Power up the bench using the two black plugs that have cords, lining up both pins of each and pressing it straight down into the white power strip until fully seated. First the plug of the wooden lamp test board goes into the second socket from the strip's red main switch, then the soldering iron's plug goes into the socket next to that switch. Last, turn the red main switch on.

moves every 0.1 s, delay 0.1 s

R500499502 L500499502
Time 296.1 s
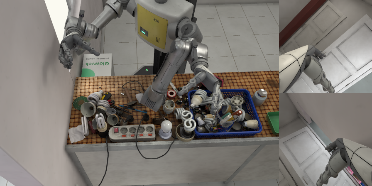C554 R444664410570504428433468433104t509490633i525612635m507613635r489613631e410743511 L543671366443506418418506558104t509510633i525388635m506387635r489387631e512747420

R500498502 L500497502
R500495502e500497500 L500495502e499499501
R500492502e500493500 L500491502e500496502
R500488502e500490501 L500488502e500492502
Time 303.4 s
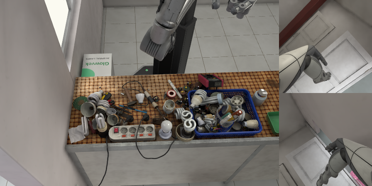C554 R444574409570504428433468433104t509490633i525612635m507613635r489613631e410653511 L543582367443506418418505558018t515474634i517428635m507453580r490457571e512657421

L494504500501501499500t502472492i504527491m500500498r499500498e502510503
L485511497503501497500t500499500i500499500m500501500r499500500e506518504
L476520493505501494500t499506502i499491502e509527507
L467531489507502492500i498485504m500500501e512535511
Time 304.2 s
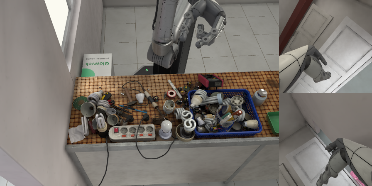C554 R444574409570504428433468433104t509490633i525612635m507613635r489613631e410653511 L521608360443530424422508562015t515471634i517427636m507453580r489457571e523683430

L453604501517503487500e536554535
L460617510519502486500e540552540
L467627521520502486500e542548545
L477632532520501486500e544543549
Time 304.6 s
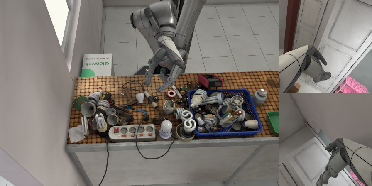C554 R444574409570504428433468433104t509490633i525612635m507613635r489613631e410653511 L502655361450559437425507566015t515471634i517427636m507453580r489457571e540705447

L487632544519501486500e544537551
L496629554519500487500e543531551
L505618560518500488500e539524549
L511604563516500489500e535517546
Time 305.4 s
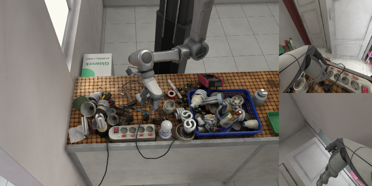C554 R444574410570504428433468433104t509490633i525612635m507613635r489613631e410653511 L505748407476593471425502567015t515471634i517427636m507453580r489457571e570723486

L508522523505500497500e506501511
L503509511
hold
hold
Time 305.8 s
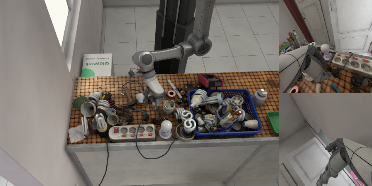C554 R444574410570504428433468433104t509490633i525612635m507613635r489613631e410653511 L508756415480595476425501566015t515471634i517427636m507453580r489457571e573723489

hold
hold
hold
L501499500
L501499499
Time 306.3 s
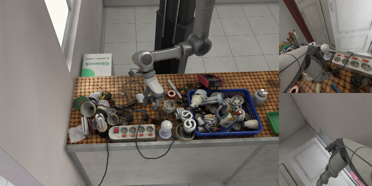C554 R444574410570504428433468433104t509490633i525612635m507613635r489613631e410653511 L508756415480595476425500566015t515471634i517427636m507453580r489457571e573723489

hold
hold
hold
L497505497502501498500
L494511493504503496500
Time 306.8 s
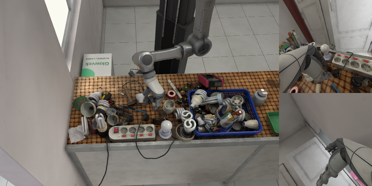C554 R444574410570504428433468433104t509490633i525612635m507613635r489613631e410653511 L508757415480595477425500567015t515471634i517427636m507453580r489457571e572723488

L491516489506504494500
L491518488507504494500
L492517490505503495500
L495515493503502497500
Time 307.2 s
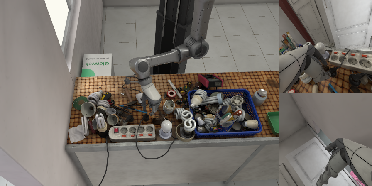C554 R444574409570504428433468433104t509490633i525612635m507613635r489613631e410653511 L504764410487598486429500570015t515471634i517427636m507453580r489457571e566723482

L498514497502501498500
L500511500e498499495
hold
L500501501
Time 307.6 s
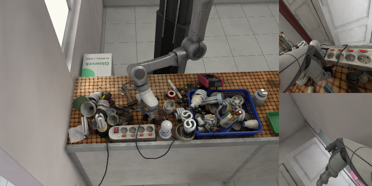C554 R444574410570504428433468433104t509490633i525612635m507613635r489613631e410653511 L504770409490599489430501571015t515471634i517427636m507453580r489457571e565722480

hold
hold
Lt500497500i499502500
Lt501494500i500505500
Li500505500
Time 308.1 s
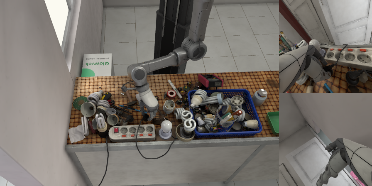C554 R444574410570504428433468433104t509490633i525612635m507613635r489613631e410653511 L503770409489599489430501571012t515469634i516429636m507453580r489457571e565722480

Lt501495500i501506500
Lt501496500i501506500
Lt500498500i500506500
Lt501489496i501511496m500500499r500500499
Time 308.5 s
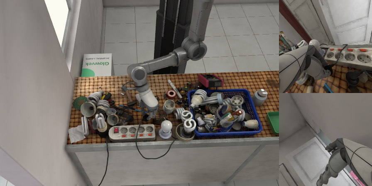C554 R444574410570504428433468433104t509490633i525612635m507613635r489613631e410653511 L503770409489599489430501571006t516466635i517434636m507453580r489457571e565722480

Lt503476491i504522491m500500496r500500497
L501498501t504467485i506530485
L501488501t503468486i505529486m500500497r500500497
L500477500t504467486i505530485m500500497r500500497
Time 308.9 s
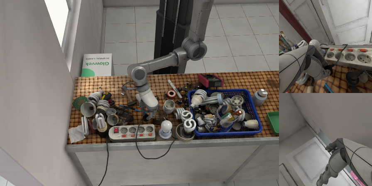C554 R444574409570504428433468433104t509490633i525612635m507613635r489613631e410653511 L504768409489599489430501571003t516464634i518436635m507453576r489457568e565722480

L496468497t503468486m500500497r500500497
L490465491500499500500t503469486m500500497r500499497
L479475479500498500500t504468486m500500497r500499497e473493475
L470489469500497500500t504468486m500500497r500499497e464489468
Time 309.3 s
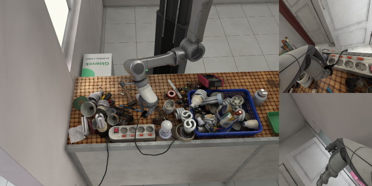C554 R444574410570504428433468433104t509490633i525612635m507613635r489613631e410653511 L499756404489599489429500570004t516464634i517436635m507452573r489456564e559721475

L469497467500496500500t504468486m500500497r500499497e463487470
L473500473t504468486m500500497
L483504484499498500500t504468486m500499497r500499498
L493508493t504468486r500499499
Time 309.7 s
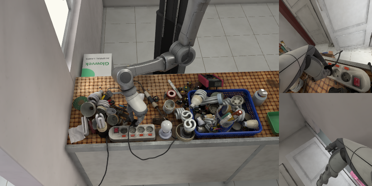C554 R443574409570504428433468433104t509490633i525612635m507613635r489613631e410653511 L488757392490599489426501567004t516464634i517436635m507452569r489454561e546716465

L499506499t504468486
Lt504468486
Lt504468486
Lt504468486
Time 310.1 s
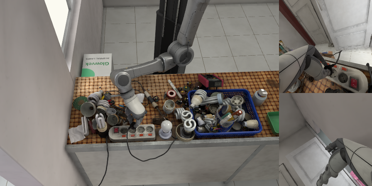C554 R444574410570504428433468433104t509490633i525612635m507613635r489613631e410653511 L488759392490599488426501567004t516464634i517436635m507451568r489454560e545716465

Lt504469486
Lt504469486
Lt504468486
Lt503469486
L500499500500500501500t503469486
L499503500498500502500t503469486
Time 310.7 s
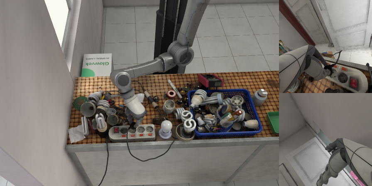C554 R444574410570504428433468433104t509490633i525612635m507613635r489613631e410653511 L487759391490599488426500567004t516463634i517436635m507451568r489454560e546716465

L497507499497501504500t503469486
L498510500497501504500t503469486
L499510500497500503500t503469486
L499510501498500501500t503469486
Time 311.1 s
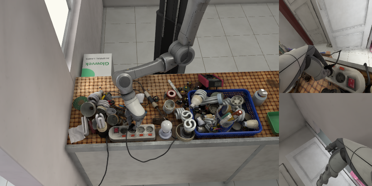C554 R444574410570504428433468433104t509490633i525612635m507613635r489613631e410653511 L486763391485598484426500567004t516463634i517436635m507451568r489454560e547717467

L500509501t503469486
L500507501t503469486
L500505501t503469486
L500502501t503469487
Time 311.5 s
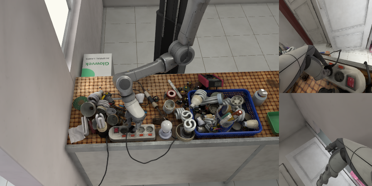C554 R444574410570504428433468433104t509490633i525612635m507613635r489613631e410653511 L486767390485598484426500567004t516463634i517436635m507451568r489454560e547717467

Lt503469487
Lt503469486
Lt503469486
L500501501t503469486
L500504501t503469487
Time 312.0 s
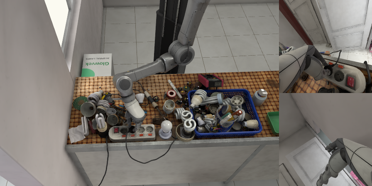C554 R444574410570504428433468433104t509490633i525612635m507613635r489613631e410653511 L486767391485598484426500568004t516463634i517436635m507451568r489454560e547717467

L501507501t503469487
L501510501t503469487
L500512500t503469487
L500512500t503469486e500498494
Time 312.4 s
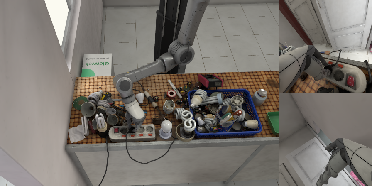C554 R444573410570504428433468433104t509490633i525612635m507613635r489613631e410653511 L486769390485597483426500568004t516464634i517436635m507451568r489454560e546717467

L500514501t504468486e502498492
L500514500t504469486e501498492
L500516499t504469486e500498493
L500518499t504469486e498498496
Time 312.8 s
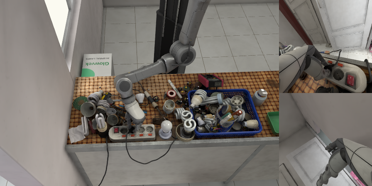C554 R444573411570504428433468433104t509490633i525612635m507613635r489613631e410653511 L486770391485597483426500568004t516464634i517436635m507451568r489454560e548716464

L500520499t504468487e497499498
L499521499t504468487
L500520499t504469487
L500514499t504469487
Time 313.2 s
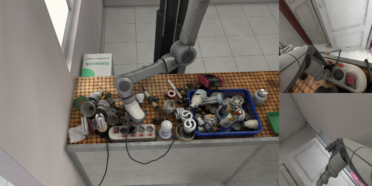C554 R444573411570504428433468433104t509490633i525612635m507613635r489613631e410653511 L486770391485597483426501568004t516463633i517436635m507451568r489454560e548716464

L500502498500500500500t504469487
R500501497 Lt504469487
Lt504468487
Lt504468487
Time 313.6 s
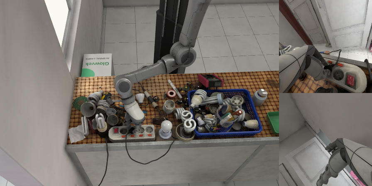C554 R443574409570504428433468433104t509490633i525612635m507613635r489613631e410654511 L486770390485597483426500568004t516464634i517436635m507451568r489454560e548716464

Lt504468487
L501501501t504469487
L500500501t504469486
Lt502476491i504524490
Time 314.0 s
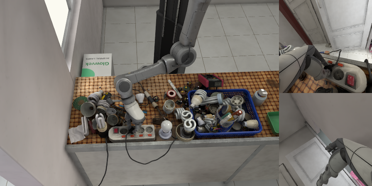C554 R444574410570504428433468433104t509490633i525612635m507613635r489613631e410653511 L486770390485597483426500568004t516463634i517436635m507451568r489454560e548716464

Lt501492498i502508498
Lt500501500i497500500
L500500501i493499499
Lt500501500
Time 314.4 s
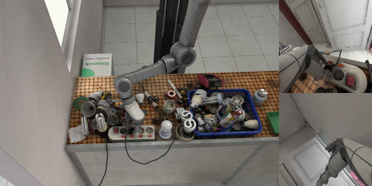C554 R444574409570504428433468433104t509490633i525612635m507613635r489613631e410653511 L486770390485597483426500567007t516465634i519434636m507451568r489454560e548716464

Li499500500
Lt499502500i498498500
L501500501t500503500i498496500
Li498497499
Lt500502500i499499500m500500502r500501502
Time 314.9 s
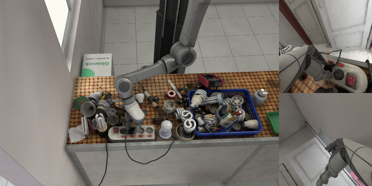C554 R444574410570504428433468433104t509490633i525612635m507613635r489613631e410653511 L486770390485597483426501568011t516468634i517431635m507451568r489454560e549716464

hold
L500497501t500502500i500501500
L500496501
L500495501m500500502r500500501
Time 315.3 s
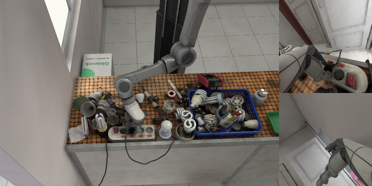C554 R444574410570504428433468433104t509490633i525612635m507613635r489613631e410653511 L486770390485597483426500568013t515469634i516430635m507452569r489455562e549716464

L500493501t500499500m500499504r500501505
L500489501t500499500i500499500m500501507r500501506
L501486502m500500505r500501506
L501482504r500501504
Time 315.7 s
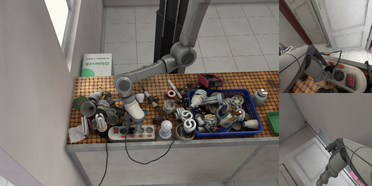C554 R444574410570504428433468433104t509490633i525612635m507613635r489613631e410653511 L486767390485597483426500568012t515469634i516430635m507452575r489456568e549716464

L501481508m499500502
L502485522498501502500m499500502
L503492536497502503500m500500502r500500501e516508520
L504496541497502503500m500500502
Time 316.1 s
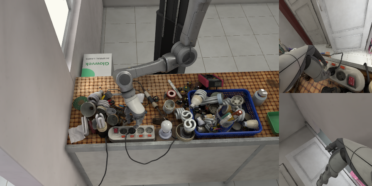C554 R444574409570504428433468433104t509490633i525612635m507613635r489613631e410653511 L486760396483597482427500568012t515469634i516429635m507452578r489457571e553719469

L504498537497502502500
L502499529498502502500
L501499520499501502500m500501501
L501500511
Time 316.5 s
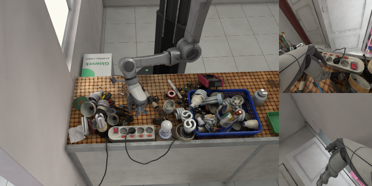C554 R444574410570504428433468433104t509490633i525612635m507613635r489613631e410653511 L487759410479595478429500570012t515469634i516429635m507452579r489457571e558721478

hold
hold
hold
hold
L498501498502500497500t500502500i500498500
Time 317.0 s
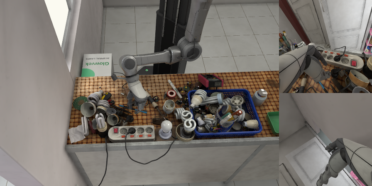C554 R444574410570504428433468433104t509490633i525612635m507613635r489613631e410653511 L488759411478595478429500570012t515469634i516429635m507453580r489457571e559721479

L495504495505500494500
L492506493508500491500
L490508492511500489500t500501500
L489508491512501488500
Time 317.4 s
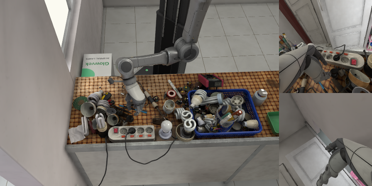C554 R444574410570504428433468433104t509490633i525612635m507613635r489613631e410653511 L486762409488598487429501570015t515471634i517428635m507453580r489457571e549719473

L490508492511501488500
L492509494509500491500e473488481
L495509496507500494500
L499510499
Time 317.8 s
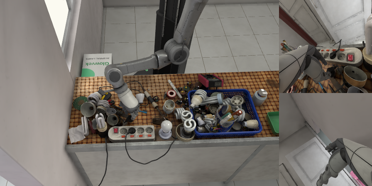C554 R443574410570504428433468433104t509490633i525612635m507613635r489613631e410654511 L482766406503600502429501571015t515471634i517428635m507453580r489457571e539715467

L501511502501500499500
L502507503
L501502501
hold
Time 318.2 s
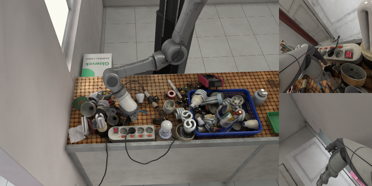C554 R444574410570504428433468433104t509490633i525612635m507613635r489613631e410653511 L482770407506600504429501571015t515471634i517428635m507453580r489457571e538715467

hold
Lt500499500i499501500
Lt501496500i500504500
hold
Lt500496500i500504500
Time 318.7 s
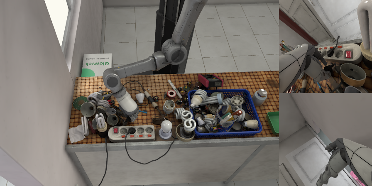C554 R444574410570504428433468433104t509490633i525612635m507613635r489613631e410653511 L482770406505600504429501571010t516468634i517430635m507453580r489457571e538715467

Lt500497500i500504500
Lt500497500i500504500
Lt500497500i500505500
Lt500496499i501505499
